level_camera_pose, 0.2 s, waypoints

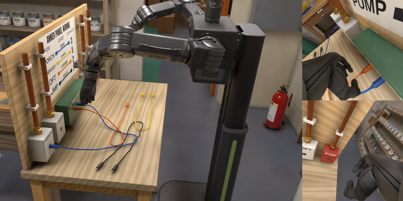R -117 493 1560, -7 99 -10, -81 0 58, 12, tips 14 22 90, 14 57 92, 5 36 62, -8 33 56, -18 33 50. L -268 635 1143, -8 95 31, 12 -30 95, 10, tips 13 -24 90, 14 -56 92, 5 -36 58, -8 -35 51, -18 -33 46. Base. Camera 735, 2 47 88, 100 -4 0
R471623640493599490419500558012t500500500i500500500m500500500r500500500l500500500 L433659536492595531512470595010t500500500i500500500m500500500r500500500l500500500 B500500500

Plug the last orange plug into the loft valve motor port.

R471623640493599490419500559012i500501500 L444658544497596528543476587010t501500500i500501499m500500504r500501504l500500501
